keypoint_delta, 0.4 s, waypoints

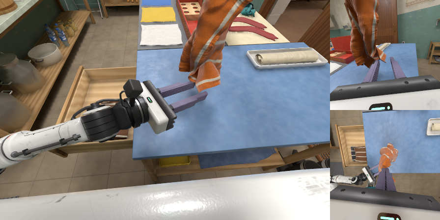R 105 38 305, -6 100 3, 99 6 -9, 2. L 90 290 263, 84 18 50, 51 0 -86, 40. Base. Head -5 56. Camera 1250, 0 83 56, 100 0 0

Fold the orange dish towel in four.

R500500500504500500495499500 L500500500 B500500500
